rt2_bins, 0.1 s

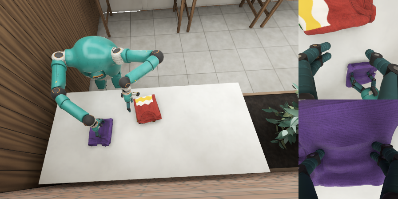R 597 58 823, -3 0 -100, -100 7 3, 94, tips 0 -57 145, 12 54 146, -12 53 147. L 474 304 961, 23 -1 -97, 97 0 23, 69, tips 0 44 146, 12 -42 147, -12 -43 146. Base. Camera 915 465 1963, -43 -2 -90, 4 100 -4

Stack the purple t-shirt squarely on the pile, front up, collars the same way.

0 125 128 128 128 128 119 70 128 128 128 128 128 128 128 128 128 128 128 128 128 128 128 113 128 128 128 128 128 128 128 128 128 128 128 128
